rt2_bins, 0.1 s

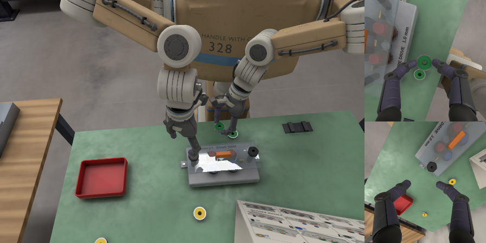R 393 -178 171, 0 0 -100, 72 69 0, 54, tips 0 -40 146, 0 32 147. L 263 -59 66, 12 -28 -95, -92 -40 0, 31, tips 0 23 146, 0 -25 146. Base. Camera 702 -147 731, -56 -5 -82, -3 100 -5

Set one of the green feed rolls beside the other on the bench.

0 127 129 123 128 128 121 169 128 124 127 128 123 126 127 127 120 128 128 125 222 128 128 128 128 128 128 128 128 128
